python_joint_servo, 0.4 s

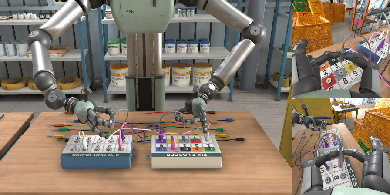R joints 45 43 -67 73 -33 38 124, 599 -90 185, 18 94 -28, 98 -19 -1, 7, tips 0 -14 129, 23 78 145, 0 10 131, -23 78 145. L joints 42 55 -110 100 49 -5 143, 538 171 148, 83 -52 -20, -54 -84 -5, 7, tips 0 15 129, 23 -88 140, 0 -10 131, -23 -88 140. Torso joints 881. Base. Camera 1563 67 671, -92 -3 -38, -3 100 -2
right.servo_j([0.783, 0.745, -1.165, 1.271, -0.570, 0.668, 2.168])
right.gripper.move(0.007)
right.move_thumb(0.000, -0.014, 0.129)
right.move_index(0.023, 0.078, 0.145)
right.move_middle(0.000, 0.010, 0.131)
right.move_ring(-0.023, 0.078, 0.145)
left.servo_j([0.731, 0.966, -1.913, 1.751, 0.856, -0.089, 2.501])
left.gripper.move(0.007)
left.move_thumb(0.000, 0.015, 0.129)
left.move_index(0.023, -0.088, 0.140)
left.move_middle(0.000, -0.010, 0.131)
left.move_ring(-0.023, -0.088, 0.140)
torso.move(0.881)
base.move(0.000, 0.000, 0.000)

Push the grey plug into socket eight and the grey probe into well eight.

right.servo_j([0.769, 0.680, -1.208, 1.138, -0.545, 0.732, 2.099])
right.gripper.move(0.000)
right.move_thumb(0.000, -0.003, 0.122)
right.move_index(0.023, 0.077, 0.146)
right.move_middle(0.000, -0.009, 0.117)
right.move_ring(-0.023, 0.077, 0.145)
left.servo_j([0.671, 0.873, -1.924, 1.590, 0.937, -0.040, 2.549])
left.gripper.move(0.000)
left.move_thumb(0.000, -0.002, 0.118)
left.move_index(0.023, -0.085, 0.141)
left.move_middle(0.000, 0.015, 0.111)
left.move_ring(-0.023, -0.086, 0.141)
